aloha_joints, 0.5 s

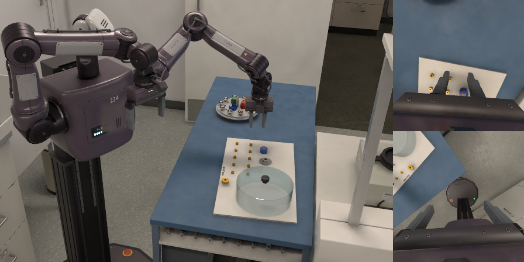R joints 166 10 -110 107 -52 69 -161, 306 37 1217, 0 0 -100, 0 -100 0, 110. L joints 9 123 -39 95 -60 29 42, 307 619 965, 0 1 -100, 74 68 0, 39. Torso joints 705. Base. Camera 1333 -785 1952, -60 61 -51, 71 71 1
[0.158, 2.139, -0.676, 1.654, -1.041, 0.512, 0.728, 0.36, 2.904, 0.167, -1.924, 1.868, -0.916, 1.213, -2.818, 1.00, 0.705, 0.000, 0.000, 0.000]

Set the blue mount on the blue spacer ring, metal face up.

[-0.209, 2.018, -0.227, 1.593, -1.102, 0.420, 0.866, 0.36, 2.904, 0.169, -1.921, 1.870, -0.916, 1.212, -2.815, 1.00, 0.705, 0.000, 0.000, 0.000]
